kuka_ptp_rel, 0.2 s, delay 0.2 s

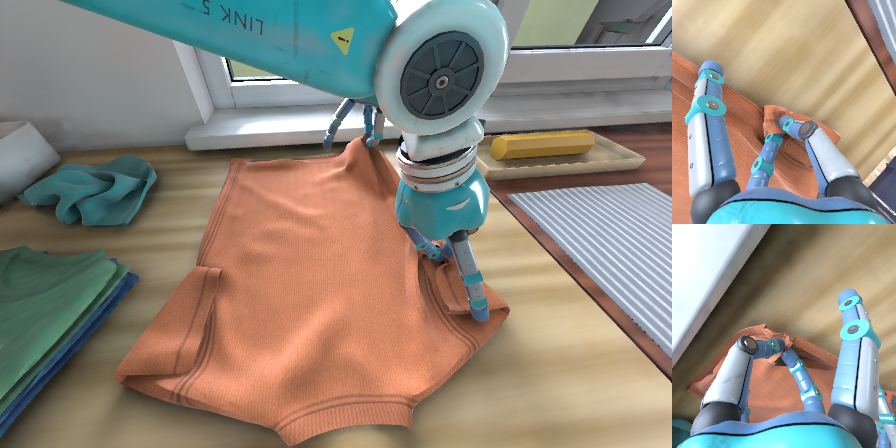R joints 79 33 -82 75 79 -72 -120, 551 -128 59, 12 -1 -99, -99 1 -12, 0, tips 0 -8 121, 75 0 122, 0 5 118, -75 0 122. L joints 83 2 -92 82 -105 51 9, 324 -170 22, -1 -37 -93, -1 -93 37, 0, tips 0 2 124, 81 0 120, 0 -5 126, -80 0 120. Torso joints 400. Base. Head -8 45. Camera 158 -11 254, 70 -10 -71, -14 -99 0

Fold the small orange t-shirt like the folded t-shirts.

L: PTP_REL {A1 0.77, A2 0.94, A3 0.64, A4 1.53, A5 0.34, A6 0.65, A7 0.54}
L: SET_index({index_x -1.7, index_y 0.0, index_z 0.7})
